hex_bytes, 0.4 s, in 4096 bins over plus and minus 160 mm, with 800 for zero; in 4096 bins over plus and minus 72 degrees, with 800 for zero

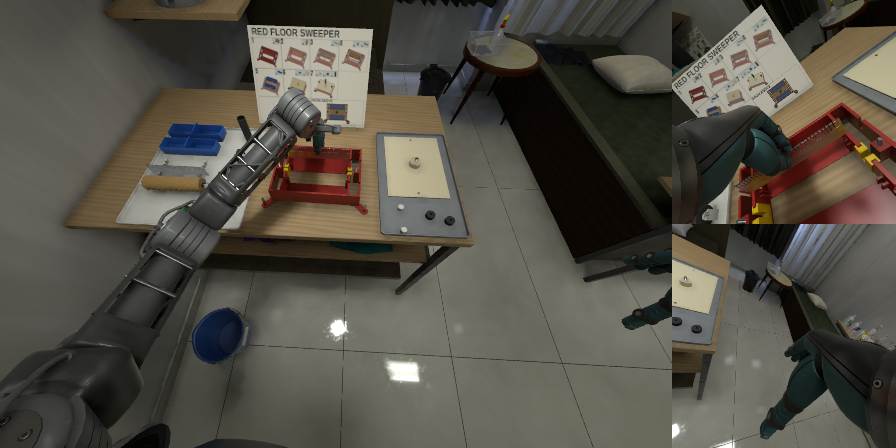R 480 366 79, 0 100 -1, 58 1 81, 96, tips 15 -12 123, 21 106 124, 4 106 125, -13 107 122. L -55 501 536, 0 100 0, -8 0 -100, 0, tips 15 -41 124, 23 -55 125, 6 -55 125, -10 -42 56. Base. Head 19 61. Camera 1443, 0 88 48, 100 0 0

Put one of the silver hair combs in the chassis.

80080080080080080000080080080080080080080080080080080080080781482683F7EB80BFFF800800800800800800800800800800800800800800800800800
